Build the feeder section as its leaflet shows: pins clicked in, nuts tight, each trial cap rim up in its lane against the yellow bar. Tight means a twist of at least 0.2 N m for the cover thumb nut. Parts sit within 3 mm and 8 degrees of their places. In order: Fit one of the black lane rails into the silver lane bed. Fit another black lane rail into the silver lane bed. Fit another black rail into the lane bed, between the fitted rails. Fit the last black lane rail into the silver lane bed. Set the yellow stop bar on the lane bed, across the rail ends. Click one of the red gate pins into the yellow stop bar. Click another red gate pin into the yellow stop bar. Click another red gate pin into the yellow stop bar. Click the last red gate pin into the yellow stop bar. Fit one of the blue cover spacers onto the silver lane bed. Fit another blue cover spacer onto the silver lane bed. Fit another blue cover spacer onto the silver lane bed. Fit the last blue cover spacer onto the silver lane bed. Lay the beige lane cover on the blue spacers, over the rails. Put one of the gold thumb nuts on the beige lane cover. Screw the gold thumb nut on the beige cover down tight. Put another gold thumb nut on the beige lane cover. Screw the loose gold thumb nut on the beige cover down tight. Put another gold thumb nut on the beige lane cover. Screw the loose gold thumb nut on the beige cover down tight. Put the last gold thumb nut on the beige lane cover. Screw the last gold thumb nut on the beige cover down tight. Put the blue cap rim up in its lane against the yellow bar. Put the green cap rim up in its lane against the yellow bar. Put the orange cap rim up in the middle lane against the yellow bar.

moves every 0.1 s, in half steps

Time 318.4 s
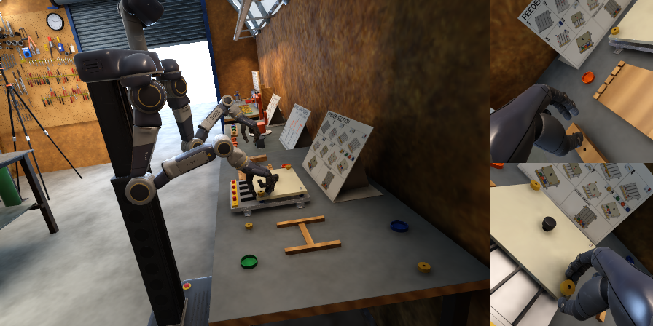C519 R500614483500600500596500529036t515522625i523572625m506573625r490540566l478539559e403585458 L495596611500600500404500529027t515474624i524432626m506432625r490459566l479461559e422587582

R498500499500466500500
R498498499500466500500
R498498499501466498500
R498500499500466500500
R498500499500466500500
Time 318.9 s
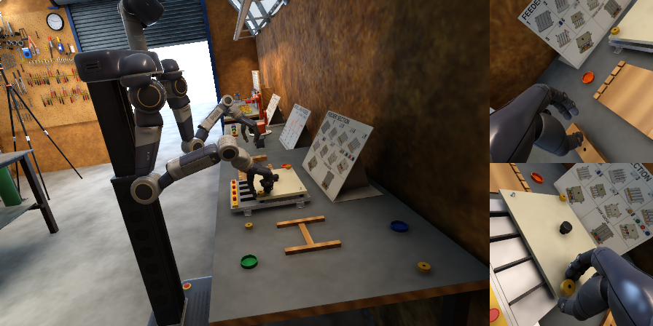C519 R500614483500600500581499558036t515522625i523572625m506573625r490540566l478539559e407587462 L495596611500600500404500529027t515474624i524432626m506432625r490459566l479461559e422587582

R498500499500468500500
R498500499500468500500
R498498499500478500500
hold
R498500499500498500500
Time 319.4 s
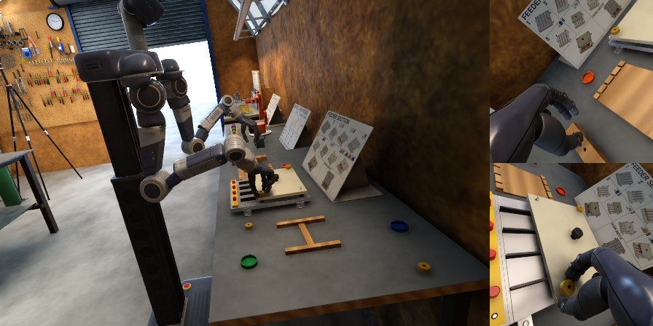C519 R500614483500600501566499575036t515522625i523572625m506573625r490540566l478539559e412588465 L495596611500600500404500529027t515474624i524432626m506432625r490459566l479461559e422587582

Rt500503500i500498500m500497500
Rt500506500i500495500m500495500
Rm500495500
Rt500501499i500495500m500495500
Ri500495500m500495500
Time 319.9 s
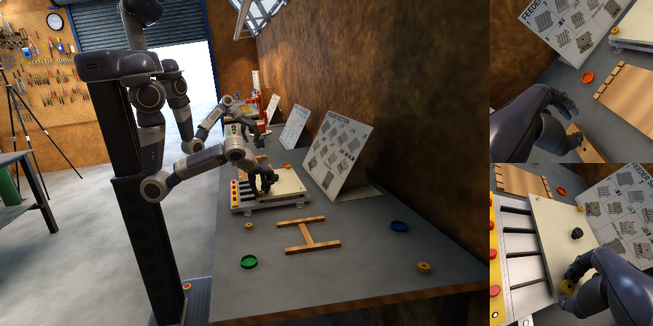C519 R500614483500600501566499575026t516525624i523566625m506566625r490540566l478539559e413588465 L495596610500600500404500529027t515474624i524432626m506432625r490459566l479461559e422587582

Ri500495500m500495500
Ri500495500m500495500
Rt499499500i500497500m500495500
Ri500499500m500499500
Rt500506499i500497499m500497498r500500499
Rt501517496i499492497m500493496r500500497l501500498
Rt503526492i498487495m500488494
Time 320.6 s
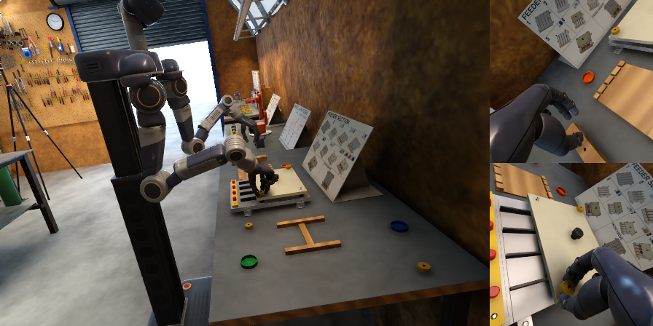C519 R500614483500600501566499575018t515528623i524561625m506561625r490540564l479539558e413588465 L495596611500600500404500529027t515474624i524432626m506432625r490459566l479461559e422587582

Rt503527490i497485494m500486493r500500497l501500497
R497498498t503527490i497484494m499485493r500500497
Rt502527490l500500498
R497498498500510500500m499484493r500500497l500500498
R497498498500522500500m500485493l500500498
R497498498500526500500r500500497l500501498
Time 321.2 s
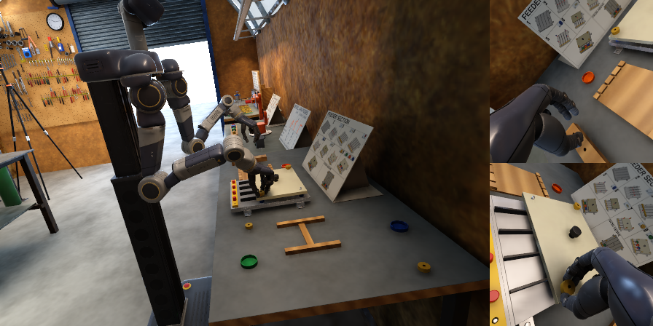C519 R500614483500600501572500570016t514529623i524560625m506561625r491540560l479540554e410587464 L495597611500600500404500529027t515474624i524432626m506432625r490459566l479461559e422587582

R497498498500528500500
R498498499500528500500r499501498l500501498
R497498498500528500500
R498498496501530498500t507526490l500501498
R498498496501534498500t509526490r500501499
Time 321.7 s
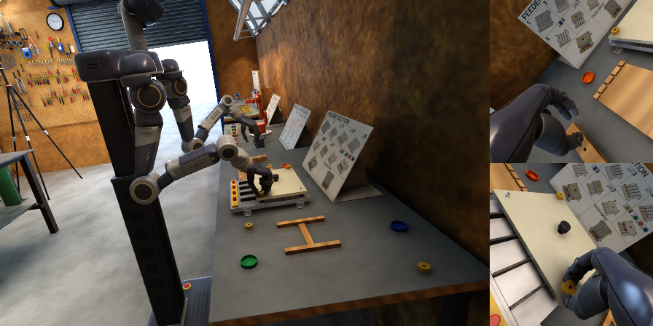C519 R500614484500600501587499549015t510530623i524559625m506561625r490541557l478541552e405586460 L495597611500600500404500529027t515474624i524432626m506432625r490459566l479461559e422587582

R498498496500536500500
R499498497500536500500t512526490m499483492r500501499
R500498496500534500500
R499498495500532500500t514526490i497487495r500501499
R499498495500530500500
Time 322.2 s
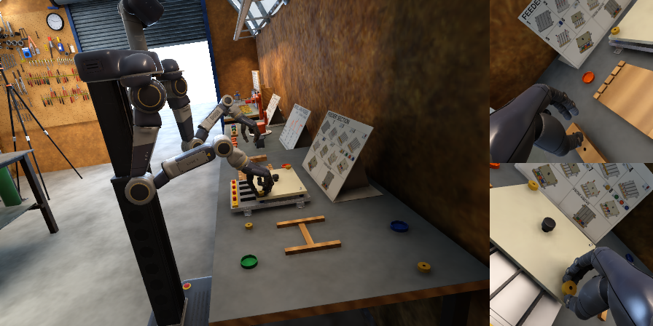C519 R500614484500600501598500521015t508530623i524558625m506562625r490542556l478542551e402585458 L495596611500600500404500529027t515474624i524432626m506432625r490459566l479461559e422587582

R499498495500530500500t515527490
R499498495500532500500
R499498495500532500500t517527490
R499498495500524500500
Rt518527489m499482491
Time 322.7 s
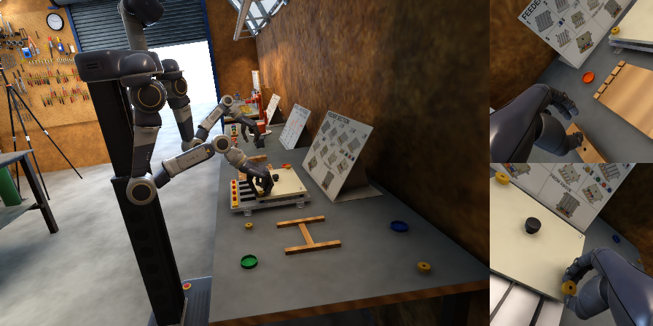C519 R500614484500600501600500496015t508530623i525558625m506562625r490543556l478542551e402585457 L495597611500600500404500529027t515474624i524432626m506432625r490459566l479461559e422587582

hold
Rt517528489i496485494m499484492
Rt513524492i497487495m498486494
Rt506510498i499494498m499494498
Rt499500500i501500500m500501500
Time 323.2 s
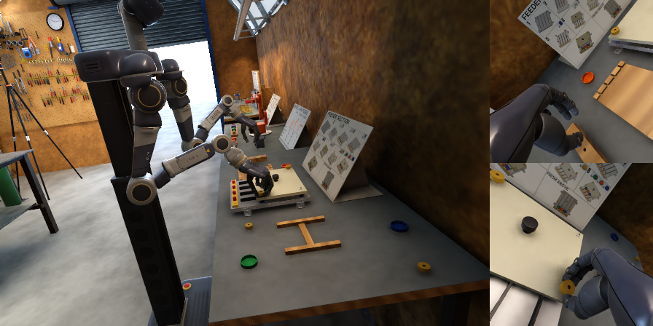C519 R500614483500600501600500495016t511529623i525560625m506560625r490543556l478542551e403585458 L495596610500600500404500529027t515474624i524432626m506432625r490459566l479461559e422587582

Rt500498500i500502500m501502500
Rt501497500i499503500m501503500
Rt501496500i499504500m500503500
Rt502491500i500512499m500511499r500500503l500499503
Rt503494501i500510500r500499503
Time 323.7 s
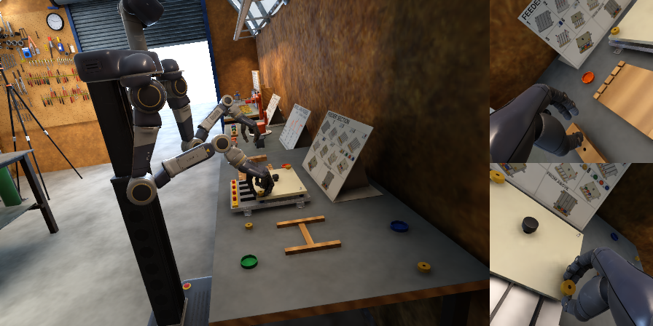C519 R500614483500600501600500495029t511523623i525567625m507567625r490542556l478541551e403585458 L495596611500600500404500529027t515474624i524432626m506432625r490459566l479461559e422587582

Rt503497501i499507500r500498507l501498506
Rt503500500m499501500r500499504
Rt502500500r500500504l500500503
Rr500500502l500500502
Rr500500502
Rr500500502
Rl500500501
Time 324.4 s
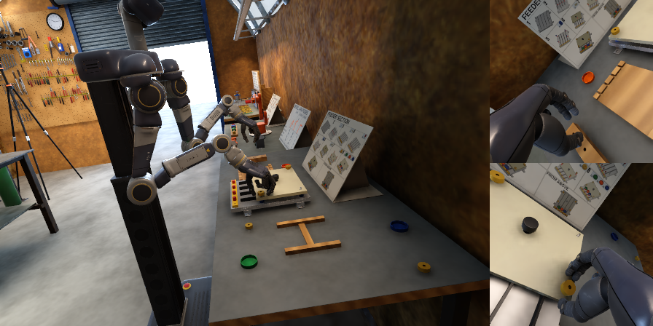C519 R500614483500600501600500494039t515520624i524574625m506573625r490541565l479539559e403585458 L495596611500600500404500529027t515474624i524432626m506432625r490459566l479461559e422587582

Rt500501500i500499500r500499501
R498496499t500504500i500498500m500499500
R498494499t500501500i500499500m500500501
R497478498500498500500
R494460494500494500500
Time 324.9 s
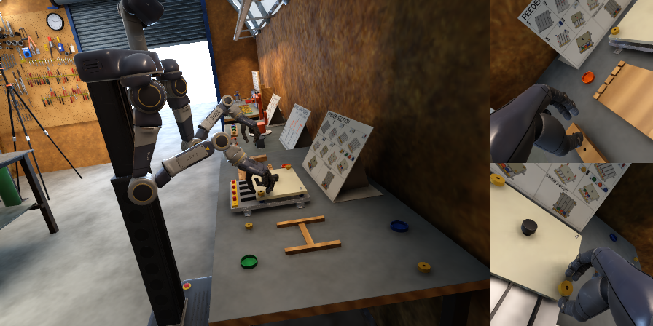C519 R499611483500600501600500496036t515522624i524572625m506573626r490540566l478539559e403585458 L495596611500600500404500529027t515474624i524432626m506432625r490459566l479461559e422587582

R491460481500484500500m500499500
R485472463500472500500
R478484455500466500500
R477492452500466500500
R478500450500466500500
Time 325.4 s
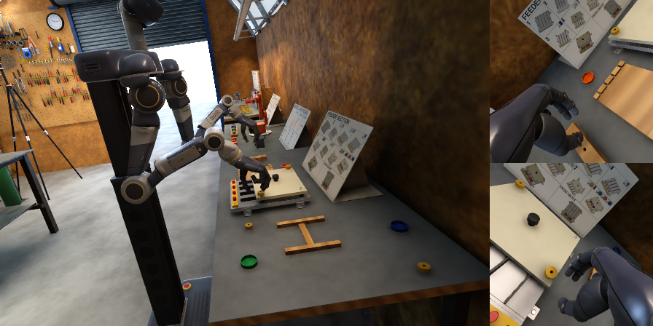C519 R495605473500600501597500523036t515521624i524572625m506572626r490540566l478539559e400585459 L495596610500600500404500529027t515474624i524432626m506432625r490459566l479461559e422587582

R480504451498464499500
R479506453498464499500
R479510453499464502500e511504509
R479516453499464502500
R480522456500464500500
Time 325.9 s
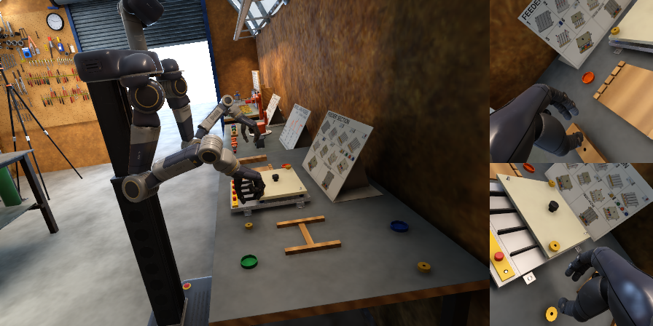C519 R489608460500600500584500554036t515521624i524572625m506572626r490540566l478539559e400585462 L495596611500600500404500529027t515474624i524432626m506432625r490459566l479461559e422587582

R480526458500468500500
R484528465500470500500
R487532474500474500500
R491534483500480500500
R494528490498486499500
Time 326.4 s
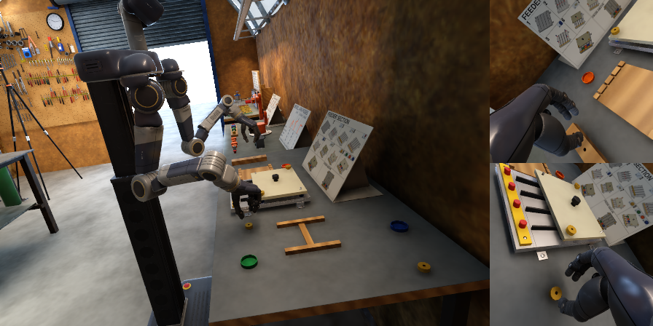C519 R486617453500600501569499572036t515521624i524572625m506572626r490540566l478539559e406587465 L495596610500600500404500529027t515474624i524432626m506432625r490459566l479461559e422587582

R496522495498490499500
R497514498499494502500
hold
hold
R497512501
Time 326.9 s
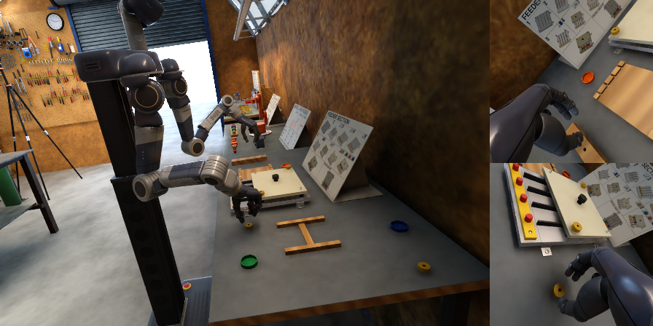C519 R486620453500600500566500575036t515521624i524572625m506572626r490540566l478539559e407587466 L495596610500600500404500529027t515474624i524432626m506432625r490459566l479461559e422587582

R497526501
R498532499
R500530500
R500524500
R498516499
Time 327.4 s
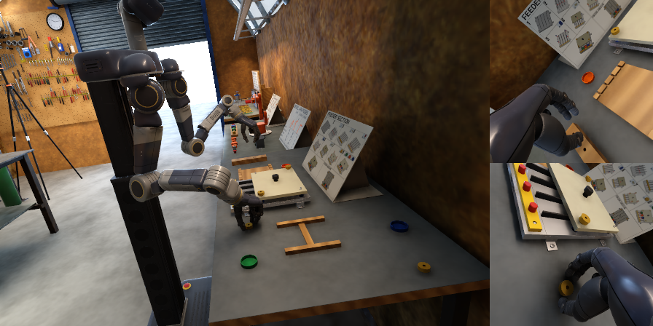C519 R486627453500600500566500575036t515521624i524572625m506572626r490540566l478539559e405586465 L495596610500600500404500529027t515474624i524432626m506432625r490459566l479461559e422587582

hold
hold
R497500501
Rt500504500i500495500m500494500
hold
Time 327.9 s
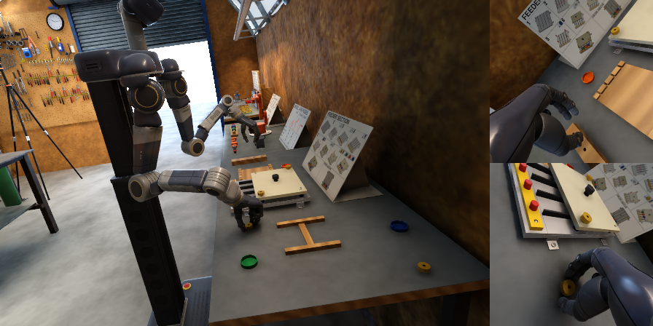C519 R486628453500600500566500575031t515523624i524570625m506569626r490540566l478539559e404586464 L495596610500600500404500529027t515474624i524432626m506432625r490459566l479461559e422587582

Rt500504500i500495500m500494500
Rt500504500i500495500m500494500
Rt500504500i500495500m500494500
Rt500504500i500495500m500494499
Rt500499500i500495500m500499499
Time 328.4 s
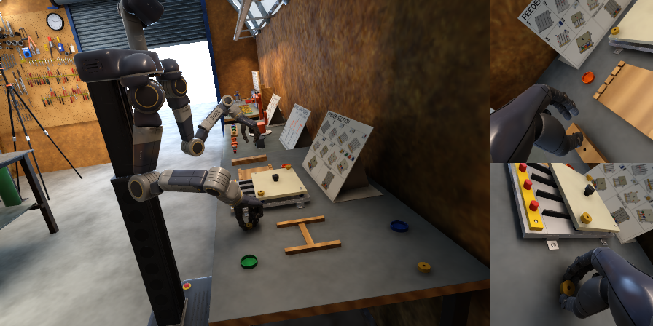C519 R486628453500600500566500575020t515527625i524563626m506562626r490540566l478539559e404586464 L495596611500600500404500529027t515474624i524432626m506432625r490459566l479461559e422587582

Rt500501500i500499500m500498499
Rt500507499i499499499m500497499r500500499
Rt501510498i499498499m500496499r500500497l501500497
Rt501508498
Rt501508498i500496499m500495499r500500497
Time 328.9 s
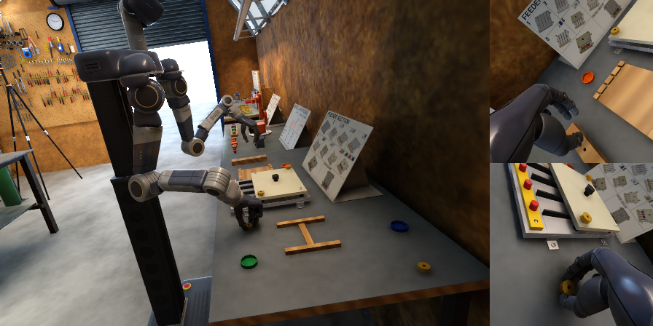C519 R486628453500600500566500575019t515528624i523563626m506561626r490540563l479539557e404586464 L495596610500600500404500529027t515474624i524432626m506432625r490459566l479461559e422587582

Rr500500497l500500498
Ri499495499m500495498l500500498
Rt500508498r500500497l500501498
R496488502l500501498
R495468509500496500500r500501498l500501498
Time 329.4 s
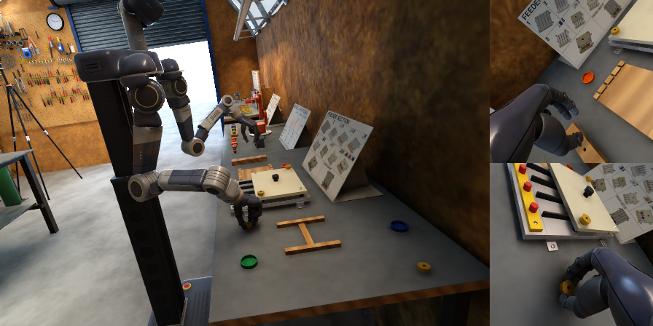C519 R486626453500600500566500575018t515528624i523562626m506560626r490540559l479540553e404586464 L495596610500600500404500529027t515474624i524432626m506432625r490459566l479461559e422587582

R489456531500492500500l500501498
R481452561501488498500
R476456584501484498500r499501499
R477462598500484500500
R481468603500484500500t500510498r500501499
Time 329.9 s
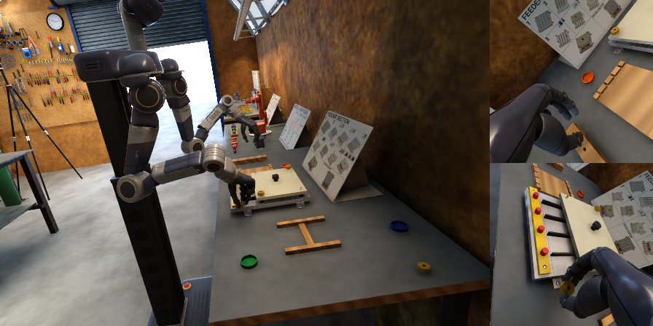C519 R481615473500600499556500583018t515528624i523562626m506560626r490541557l478541552e397584460 L495596611500600500404500529027t515474624i524432626m506432625r490459566l479461559e422587582

R486474606500482500500r500501499l500500499
R493478607502482501500
R502478608503482499500r500501499
R510480606501482498500t501511497i500495498m500495498
R514484606500482500500
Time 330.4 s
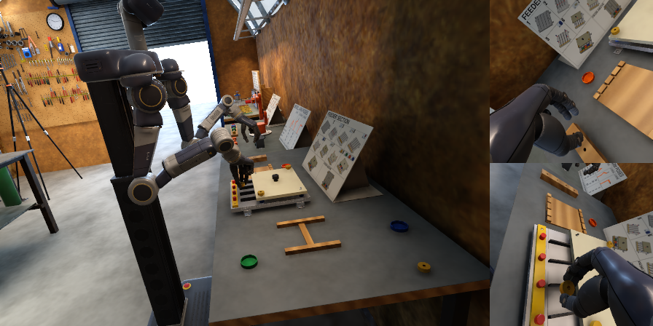C519 R482609503500600499541500591018t515528624i524562625m506561626r490543556l478541551e405586458 L495596611500600500404500529027t515474624i524432626m506432625r490459566l479461559e422587582

R520486604500482500500
R527488604503482499500
R531490597503484499500
R532494588500484500500
R530496576501486498500
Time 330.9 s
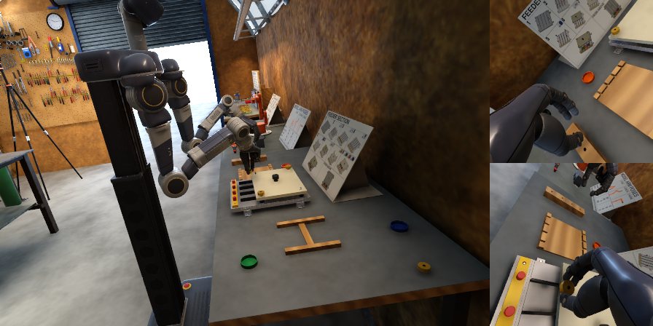C519 R491607530500600499525501597018t515529624i524562625m506561626r490543556l478541551e425588470 L495596611500600500404500529027t515474624i524432626m506432625r490459566l479461559e422587582

R526498562501490498500
R519502546501492498500
R514506531503494499500
R507506516t500509498
Rt500507498i499496499m500496498
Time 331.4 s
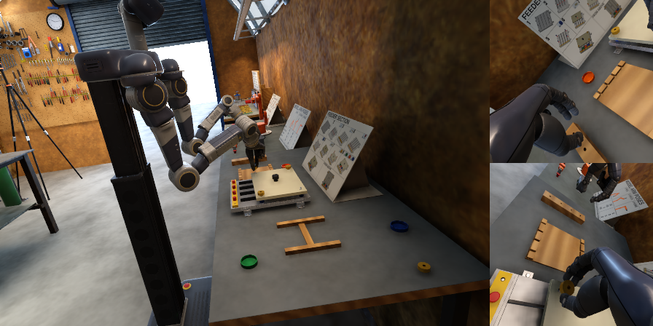C519 R496608539500600500520500598018t515528624i524562625m506561626r490543556l478541551e433587477 L495597611500600500404500529027t515474624i524432626m506432625r490459566l479461559e422587582

R498498499l501500501
Rt501508498m500496499r500500501
Ri499497499
R499504497498500499500
R501512498
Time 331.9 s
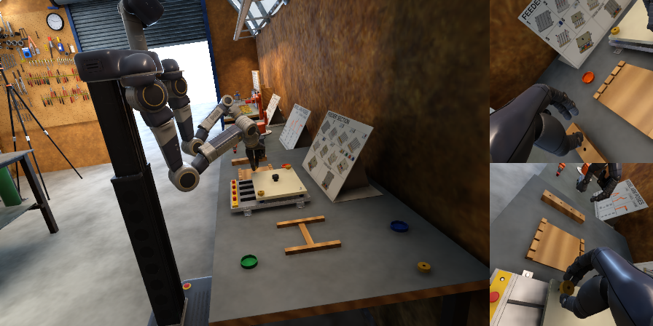C519 R496609539500600499520500598019t515528624i524562625m506561626r490543557l479541552e433587477 L495596611500600500404500529027t515474624i524432626m506432625r490459566l479461559e422587582

R500514500499500497500
R498512499499500497500
R498510499
R499510497
R499508497
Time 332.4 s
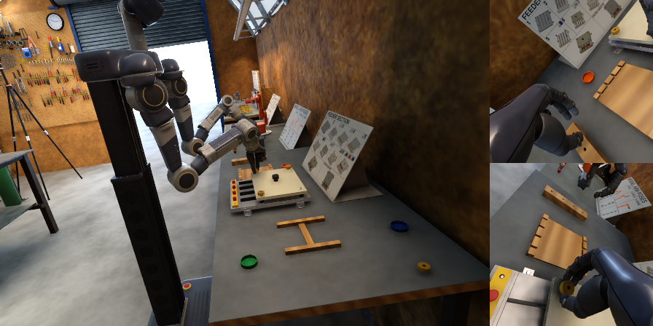C519 R496612540502600499520501598019t515528624i524562625m506561626r490543557l479541552e432587476 L495596611500600500404500529027t515474624i524432626m506432625r490459566l479461559e422587582

R498506496
R497502498500508500500
R498500499500522500500
R499500497500532500500t501509498i499496499
R499500497500536500500t501510498m500495498
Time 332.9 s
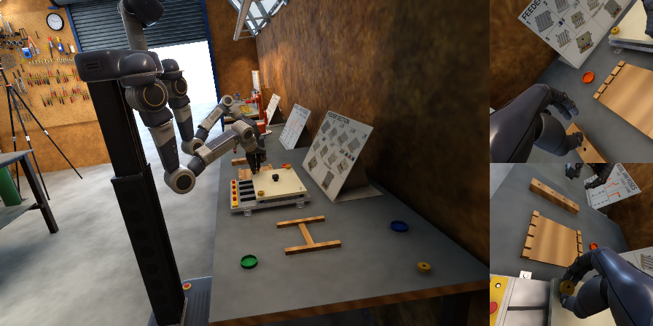C519 R496613539501600499537501593018t515528624i524562625m506561626r490543557l479541552e430587475 L495596611500600500404500529027t515474624i524432626m506432625r490459566l479461559e422587582

R498500499500538500500t501511498i499495499r499500499l500500499
R498500499501538498500
R499500497501536498500t502511497
R499500497500536500500r500501499
R498500499500536500500
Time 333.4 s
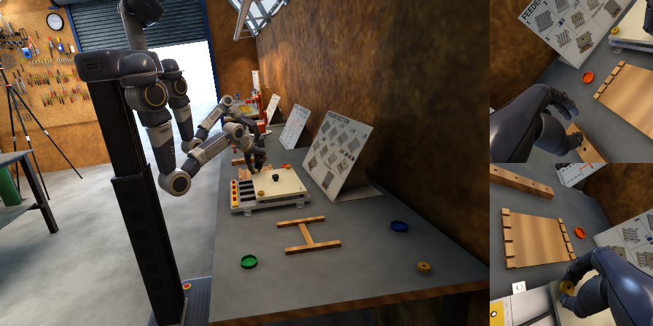C519 R496613539501600498567501574018t515528624i524562625m507561626r490543556l478541551e426588472 L495596611500600500404500529027t515474624i524432626m506432625r490459566l479461559e422587582

R498500499500536500500
R498500499500536500500
R498500499500538500500
R498500499500538500500
R498500499500536500500
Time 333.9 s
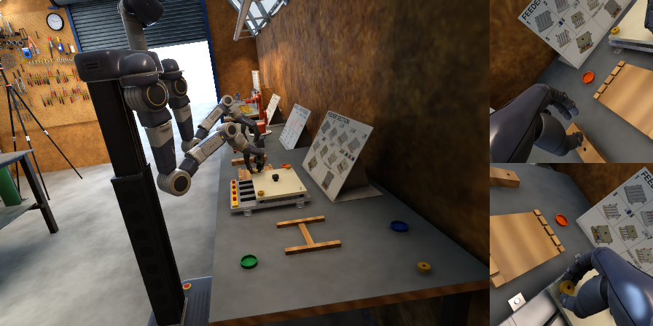C519 R496613539500600498588501547018t515528624i524562625m507561626r490543556l478541551e425588471 L495596611500600500404500529027t515474624i524432626m506432625r490459566l479461559e422587582

R498500499500536500500
R498500499500536500500
R498500499500536500500
R498500499500538500500e501498522
R498500499500538500500
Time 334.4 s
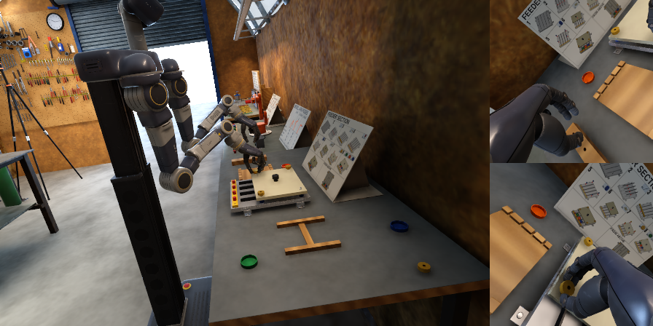C519 R496613539500600498599501514018t515528624i524562625m507561626r490543556l478541551e427588475 L495596611500600500404500529027t515474624i524432626m506432625r490459566l479461559e422587582

R498500499500536500500
R498500499500528500500
hold
hold
Rt504511498m499494498
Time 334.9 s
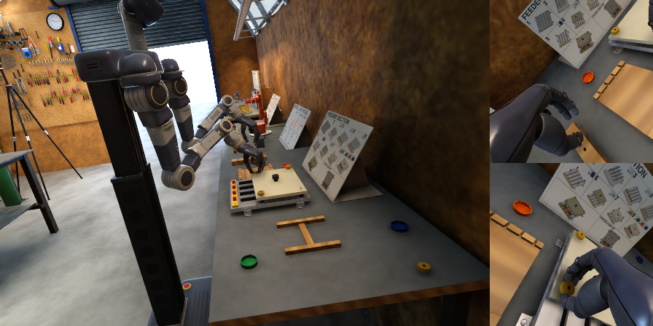C519 R496613539499600498600500498018t514528624i524562625m507561626r490543556l478541551e428587479 L495596611500600500404500529027t515474624i524432626m506432625r490459566l479461559e422587582

hold
Rt502506499i500498499m500497499
Rt499500500i500499500m501500500
Rt499499500i500501500m501502500
Rt499497500i500503500m500503500
Rt500496500i500504500m500504500
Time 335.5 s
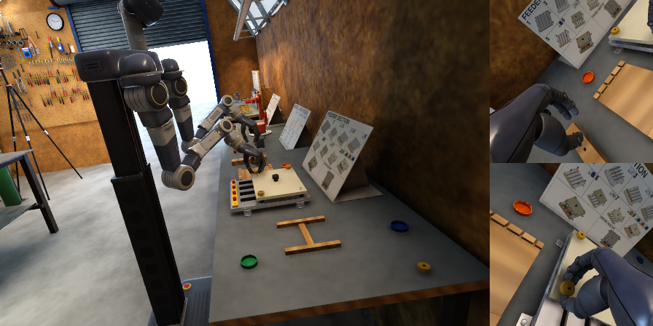C519 R496613539499600498600501498023t514525625i524564625m507563626r490543556l478541551e428587479 L495596611500600500404500529027t515474624i524432626m506432625r490459566l479461559e422587582

Rt500493499i500509500m500511499r500499502l500499501
Rt501496499r500500504l501497503
Rm500506500r500499504l501498505
Rr500497504
Rt500501501r500498504
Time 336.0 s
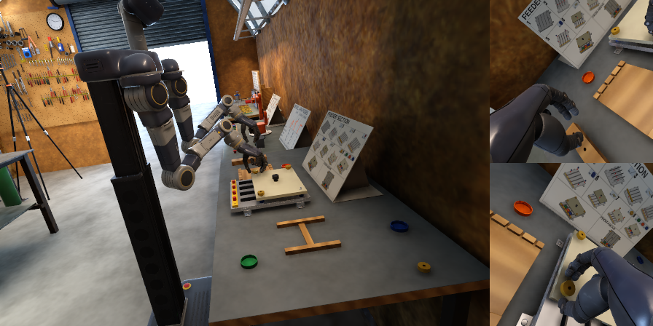C519 R496613539499600498600501498037t515521624i524572625m507573626r490541561l479539556e428587479 L495596611500600500404500529027t515474624i524432626m506432625r490459566l479461559e422587582

R490498497r500499505l500500502
R476498497503500499500
R474498489504498498500l500500502
R486498473503494499500
R487500462500490500500m499498499l501500502
